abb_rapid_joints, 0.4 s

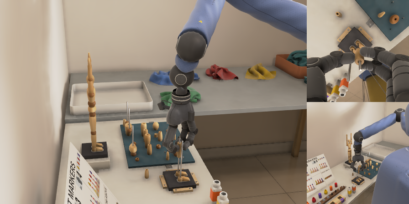R joints 114 16 -113 114 -68 15 -60, 641 30 116, -1 -3 -100, -41 -91 3, 7, tips 0 -16 158, 15 13 160, -15 14 160. Torso joints 565. Camera 471 1027 709, 23 -89 -39, -97 -26 2
MoveAbsJ [114.1,15.9,-113.3,114.1,-67.5,15.0,-59.8], vmax, fine, tool0;
g_MoveTo 7.2;
Set_thumb [0.0,-16.4,158.0];
Set_index [15.2,12.9,159.6];
Set_middle [-15.2,13.5,160.1];
Set_torso [564.7];

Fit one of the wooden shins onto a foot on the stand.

MoveAbsJ [110.9,15.3,-114.8,113.7,-66.4,11.2,-59.8], vmax, fine, tool0;
g_MoveTo 0.0;
Set_thumb [0.0,-12.7,156.0];
Set_index [15.2,9.5,157.9];
Set_middle [-15.2,9.0,158.2];
